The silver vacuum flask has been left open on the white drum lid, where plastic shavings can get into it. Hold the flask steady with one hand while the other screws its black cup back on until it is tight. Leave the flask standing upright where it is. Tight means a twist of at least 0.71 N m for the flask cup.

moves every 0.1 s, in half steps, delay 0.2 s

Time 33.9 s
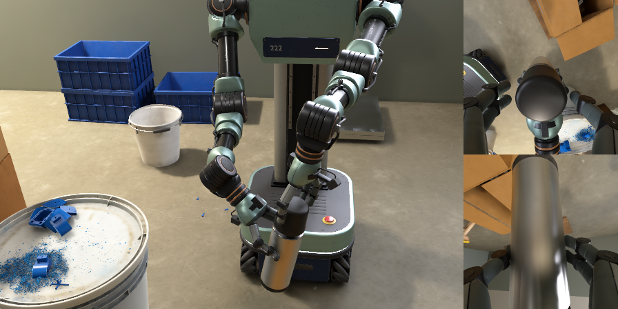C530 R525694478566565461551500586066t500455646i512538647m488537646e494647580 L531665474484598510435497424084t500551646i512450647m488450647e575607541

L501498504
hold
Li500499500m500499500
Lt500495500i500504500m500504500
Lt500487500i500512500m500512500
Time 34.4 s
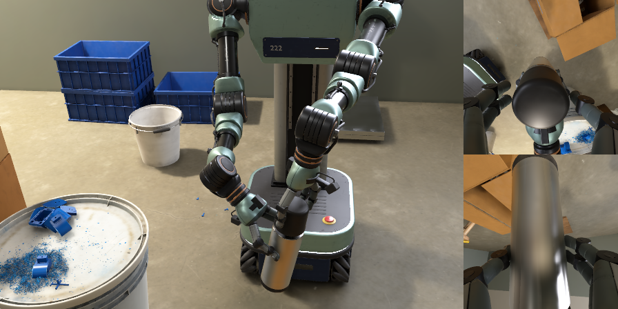C530 R525694478566565461551500586066t500455646i512538647m488537646e494647580 L531667474484598510435497424085t500551646i512449647m488449647e575607541

hold
Li500512500m500512500
Lt500506500i500500499m500500499
Lt500495499i500506499m500506499
Lt500483497i500513498m500513498
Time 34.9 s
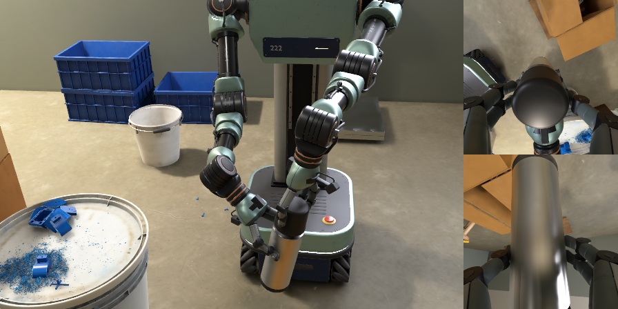C530 R525694478566565461551500586066t500455646i512538647m488537646e494647580 L531667474484598510435497424068t500545646i512459647m488459647e575607541

Lt500475495i500520497m500520497
Lt500477496
Lt500473495i500524496m500524496
R500494502 Li500524496
hold
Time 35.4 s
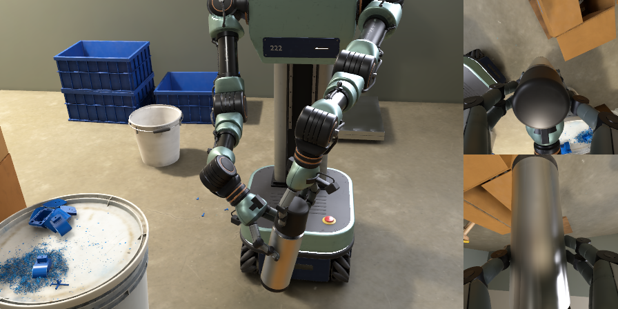C530 R525694478566564461551500586066t500455646i512538647m488537646e494647580 L531667474484598510435497424065t500543645i512460646m488461646e575607541

hold
L503496505495522503500
L503496505490550506500
L503496503486578507500
L503498503483598510500
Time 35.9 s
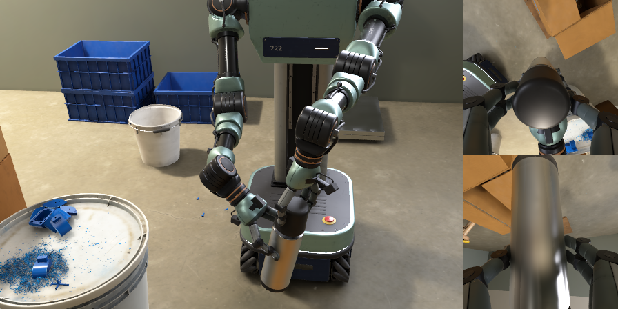C530 R525694478566565461551500586066t500455646i512538647m488537646e494647580 L531667474484598510423493437065t500543645i512461646m488461646e575608541

L503496503481606512500
L503498503481610512500
L501496502481608510500
L501496502481606510500
L501496502479608511500
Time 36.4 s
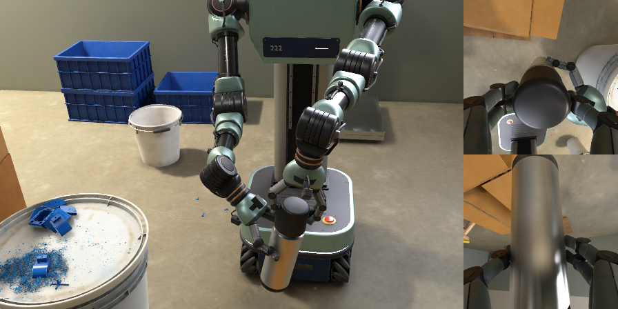C530 R525694478566565461551500586066t500454646i512538647m488537646e494647580 L531667474484598510406482528065t500543645i512461646m488462646e575605540

L503496505479608511500
L501496504481608510500
L501496502481608510500
L501496502479610511500
L501498504479606511500
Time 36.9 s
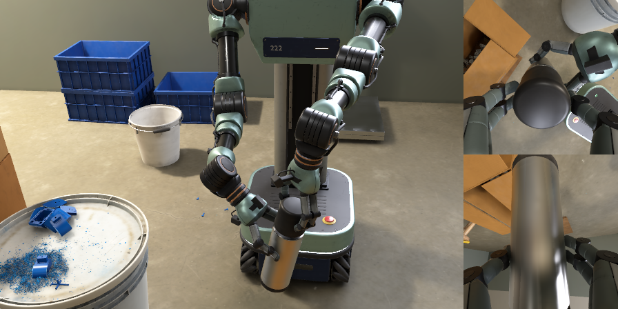C530 R525694478566564461551500586066t500454646i512538647m488537646e494647580 L531667473484598510477486596065t500543645i512462646m488462646e575602539

L501496504479608511500
L499496504479610511500
L499496506479610511500
L499496506481610512500
L501496506481608510500
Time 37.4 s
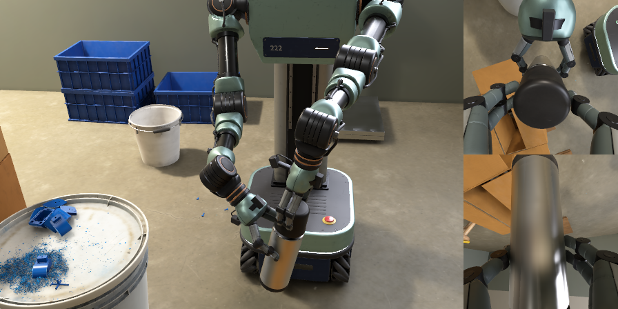C530 R525694478566565461551500586066t500454646i512538647m488537646e494647580 L530668473484598510570504572065t500544645i512462646m488462646e575604540

L503494507479608509500
L503496507479608511500
L503496507481606512500
L503496507483602510500
L503496507484592508500
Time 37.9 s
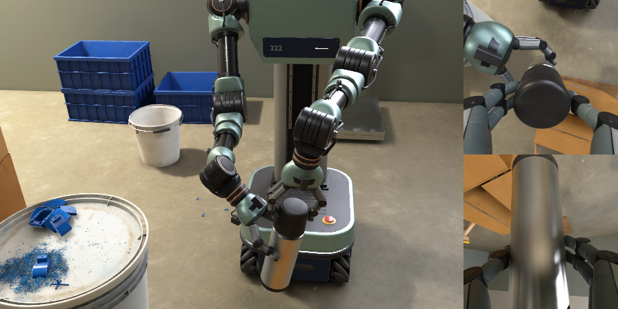C530 R525694478566565461551500586066t500454645i512538647m488536646e494647580 L530668474484598510596518479065t500543645i512462646m488462646e574605540

L503496505484586508500
L503498507486580509500
L503496505486578507500
L503496505486578507500
L503496505484580508500
